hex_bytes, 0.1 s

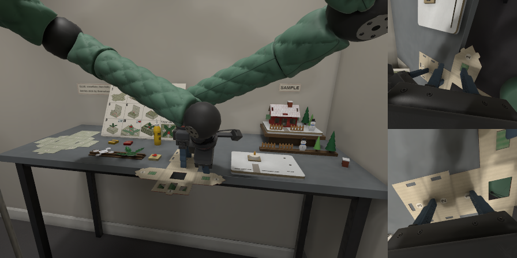R -27 321 708, 0 100 0, -19 0 -98, 80. L 43 283 593, 11 81 58, -15 59 -79, 41. Base. Camera 334, 0 28 96, 100 0 0

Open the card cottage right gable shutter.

8008008008008008004517F784183E800800800A1B800800800
